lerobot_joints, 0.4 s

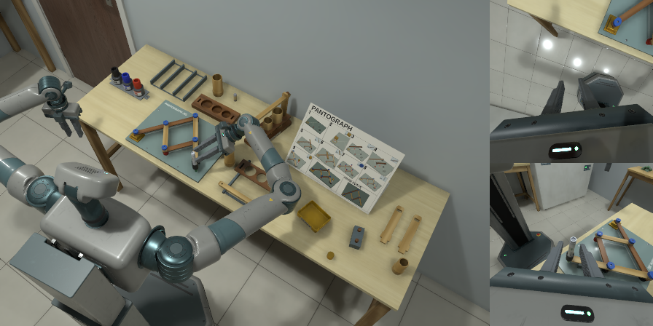R joints 77 30 -80 84 -48 78 101, 557 -8 137, -49 65 -58, 81 59 -1, 42. L joints 98 86 -80 129 101 -103 -115, 390 463 203, 0 1 -100, 35 -94 -1, 36. Torso joints 631. Base. Camera -230 -610 1534, 50 24 -83, 44 -90 0
{"right_j1.pos": 77.2, "right_j2.pos": 30.0, "right_j3.pos": -80.5, "right_j4.pos": 83.7, "right_j5.pos": -48.2, "right_j6.pos": 77.9, "right_j7.pos": 101.4, "right_grip.pos": 33, "left_j1.pos": 97.6, "left_j2.pos": 86.1, "left_j3.pos": -79.9, "left_j4.pos": 129.0, "left_j5.pos": 101.3, "left_j6.pos": -103.4, "left_j7.pos": -115.2, "left_grip.pos": 28, "t1.pos": 630.9, "forward.pos": 0.0, "left.pos": 0.0, "turn_left.pos": 0.0}

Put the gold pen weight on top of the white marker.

{"right_j1.pos": 83.0, "right_j2.pos": 42.2, "right_j3.pos": -81.8, "right_j4.pos": 92.9, "right_j5.pos": -54.5, "right_j6.pos": 83.7, "right_j7.pos": 100.2, "right_grip.pos": 36, "left_j1.pos": 97.6, "left_j2.pos": 86.2, "left_j3.pos": -79.9, "left_j4.pos": 129.1, "left_j5.pos": 101.3, "left_j6.pos": -103.4, "left_j7.pos": -115.1, "left_grip.pos": 28, "t1.pos": 630.9, "forward.pos": 0.0, "left.pos": 0.0, "turn_left.pos": 0.0}
